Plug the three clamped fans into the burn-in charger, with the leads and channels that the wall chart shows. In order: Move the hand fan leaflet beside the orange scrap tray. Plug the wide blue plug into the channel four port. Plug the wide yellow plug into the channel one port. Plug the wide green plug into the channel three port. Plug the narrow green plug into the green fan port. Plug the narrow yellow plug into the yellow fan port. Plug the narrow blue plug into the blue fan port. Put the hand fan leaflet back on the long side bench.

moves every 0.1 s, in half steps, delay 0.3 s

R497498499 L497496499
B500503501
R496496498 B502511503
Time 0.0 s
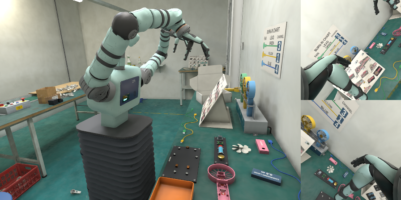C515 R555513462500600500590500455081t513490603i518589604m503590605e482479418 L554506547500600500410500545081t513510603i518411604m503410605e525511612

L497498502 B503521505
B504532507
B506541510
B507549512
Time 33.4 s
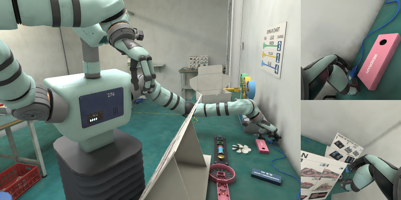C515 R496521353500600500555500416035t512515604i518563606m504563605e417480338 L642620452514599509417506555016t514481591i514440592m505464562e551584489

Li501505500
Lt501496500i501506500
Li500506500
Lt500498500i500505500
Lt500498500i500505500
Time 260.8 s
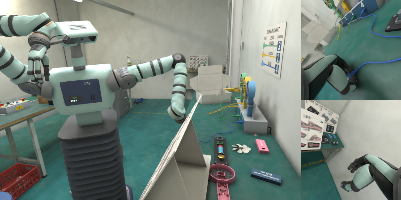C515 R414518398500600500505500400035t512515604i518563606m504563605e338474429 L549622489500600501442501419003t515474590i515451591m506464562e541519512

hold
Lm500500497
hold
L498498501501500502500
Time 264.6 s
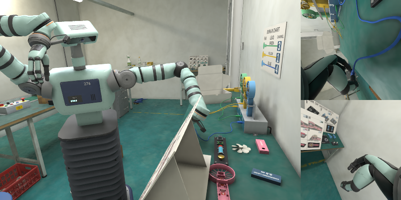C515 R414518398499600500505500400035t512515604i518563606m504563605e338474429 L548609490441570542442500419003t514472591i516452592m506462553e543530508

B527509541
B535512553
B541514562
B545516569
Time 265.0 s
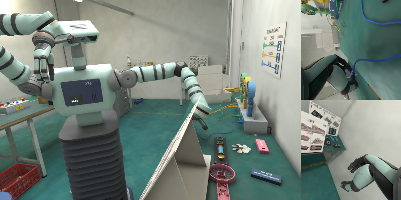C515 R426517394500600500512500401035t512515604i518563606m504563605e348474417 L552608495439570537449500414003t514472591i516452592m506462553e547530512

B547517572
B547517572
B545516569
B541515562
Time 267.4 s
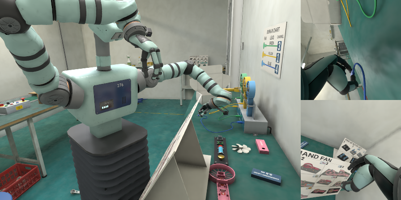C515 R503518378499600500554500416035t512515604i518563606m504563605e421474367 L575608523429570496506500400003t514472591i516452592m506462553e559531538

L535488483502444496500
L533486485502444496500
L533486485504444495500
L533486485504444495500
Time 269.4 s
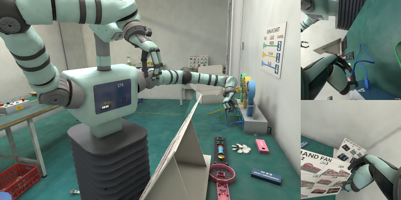C515 R503518379499600500554500416035t512515604i518563606m504563605e421474367 L620598504534582454580500560003t514472591i516452592m506462553e556547543

L527488486501456502500
L518492490502470499500t504481489
L507494495501486497500
L499496498499496498500
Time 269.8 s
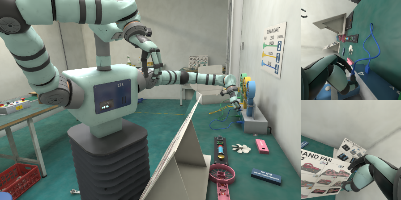C515 R503518379499600500554500416035t512515604i518563606m504563605e421474367 L629596501547584473549501587003t514472591i516452592m506462553e552548546

hold
hold
hold
hold
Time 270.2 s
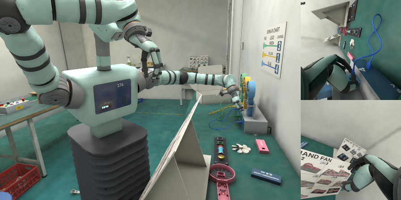C515 R503518379499600500554500416035t512515604i518563606m504563605e421474367 L631595500550584478540501592003t516472591i516452592m506462553e551548547

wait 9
L498496497501500494500
L499498491500500490500
L499498488500498490500
L499496491500498490500
L498496494500500493500
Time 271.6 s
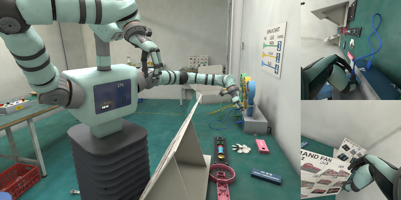C515 R503518379499600500554500416035t512515604i518563606m504563605e421474367 L631595499552583478540499592003t516472591i516452592m506462553e551549548

L498498497499500496500
L501498497
L503496498
L503496498
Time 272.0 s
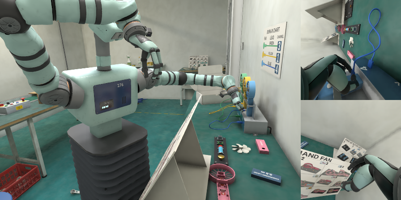C515 R503518379499600500554500416035t512515604i518563606m504563605e421474367 L632595498557580479539497592003t516472591i516452592m506462553e550550549

L503496498
L503496498
Li504518486
hold
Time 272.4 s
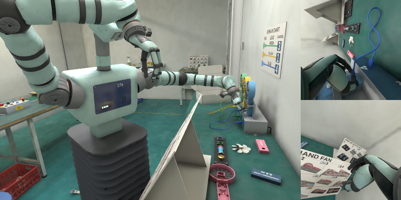C515 R502518379500600500554500416035t512515604i518563606m504563605e421474367 L633596497557579479539497592003t516472591i516452592m506462553e550550548

hold
hold
hold
hold
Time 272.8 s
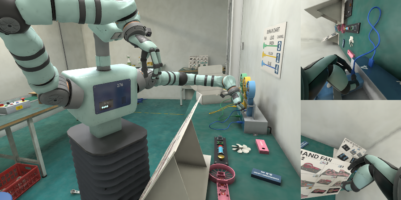C515 R502518379500600500554500416035t512515604i518563606m504563605e421474367 L633595497557579479539496592003t517472591i515452592m506462553e551550548

L504498499500508500500
L506498498500510500500
L507498495502496499500
L505498494502482499500
L505498497500490500500
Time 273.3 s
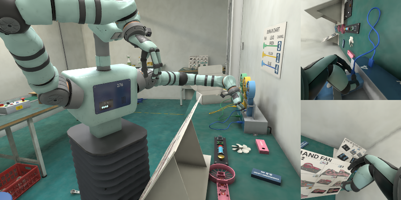C515 R502517379500600500554500416035t512515604i518563606m504563605e421474367 L633596497557579477541497591003t517472591i515452591m506462553e551550547

L504498499499504498500
L504498499499506498500t499481489i504518487
hold
L504496499500502500500
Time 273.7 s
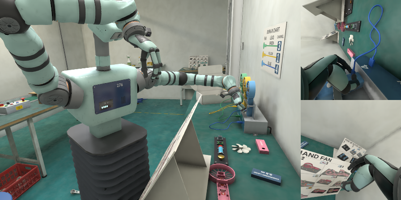C515 R502517379500600500554500416035t512515604i518563606m504563605e421474367 L634595497558579481537496593003t518473591i515452591m506462553e551550547

hold
hold
hold
L508498497
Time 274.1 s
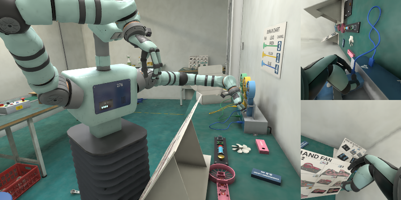C515 R502518379500600500554500416035t512515604i518563606m504563605e422474367 L634595497558579478539496592003t518472591i516452591m506462553e551550547

L509498496
L511498498500506500500
L511498498500510500500
L509498496500496500500
L508500494500482500500
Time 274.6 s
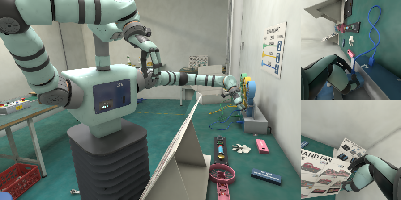C515 R502517379500600500554500416035t512515604i518563606m504563605e422474367 L634595496558579478540496592003t518473591i516452591m506462553e552550546

L507500495500490500500
L506498498500504500500
L504498499500506500500
hold
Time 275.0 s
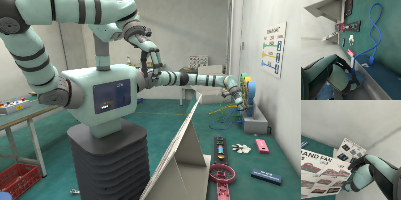C515 R502518379500600500554500416035t512515604i518563606m504563605e422474367 L635596496558579480537496593003t518473591i516452591m506462553e552550546

L502498499t498481489
hold
L498496501
hold
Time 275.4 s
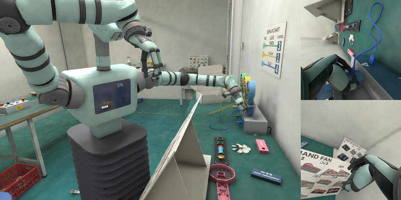C515 R502518378499600500554500416035t512515604i518563606m504563605e421474367 L636596496557579479539496592003t518473591i516452591m506462553e553550545

hold
hold
L497496499
hold
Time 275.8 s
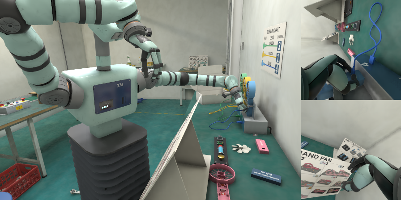C515 R503518379499600500554500416035t512515604i518563606m504563605e421474367 L636595496557579479539496592003t517472591i516452591m506462553e553550545

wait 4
Lt497481488i504518486
hold
hold
Lt499489494i502511493
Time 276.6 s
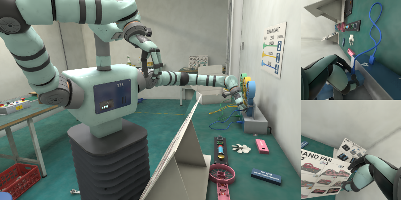C515 R503518379499600500554500416035t512515604i518563606m504563605e421474367 L636595496557579479539496592003t517472591i516452592m506462553e553550546

Lt501499500i500502500
Lt501501500i500499500
Lt501502500i499498500
Lt500502500i499497500
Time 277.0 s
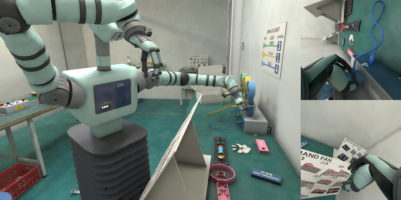C515 R502518379499600500554500416035t512515604i518563606m504563605e421474367 L636596496557579479539496592003t516472591i516452592m506462553e553550546

Lt500503500i499497500
Lt499507501i499493500m500501503
Lt498505501m500500505
Lt497503500m500500505
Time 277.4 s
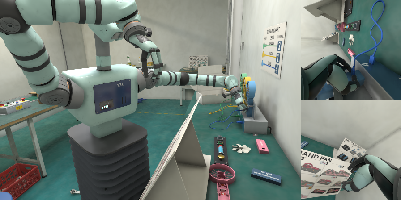C515 R503518378499600500554500416035t512515604i518563606m504563605e421474367 L636596496557579479539496592007t517475591i515449592m506462553e553550545

Lt497501499m499500505
Lt497500499m499501504
L497496499t497500499m500501504
L491486501
